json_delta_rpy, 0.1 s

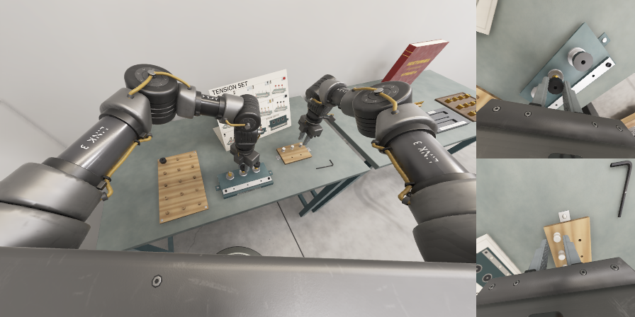R 677 -307 57, 0 0 -100, -94 -33 0, 29. L 494 -10 75, 0 0 -100, -65 -76 0, 27. Base. Camera 124 3 650, 59 2 -81, 3 -100 0

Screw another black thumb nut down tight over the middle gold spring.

{"left": {"rotation": {"roll": 0.0, "pitch": 0.0, "yaw": -11.1}, "grip": 0.00}}
